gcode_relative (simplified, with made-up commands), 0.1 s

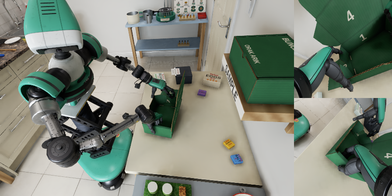R 530 -126 44, 16 -16 -97, 1 99 -16, 19, tips 15 29 125, 24 65 125, 7 61 125, -10 44 57, -22 42 51. L 545 99 73, 19 0 -98, -98 5 -19, 96, tips 13 24 118, 21 -104 125, 7 -116 123, -10 -40 66, -21 -39 59. Base. Camera 681 -636 784, -23 69 -69, 97 20 -11

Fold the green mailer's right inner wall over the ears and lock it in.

T1 G91 G1 X0.1 Y0.0 Z-0.6 A4.6 B-0.1 C-1.9 S5.9
T1 M100 (thumb) -1.0 0.0 -0.3
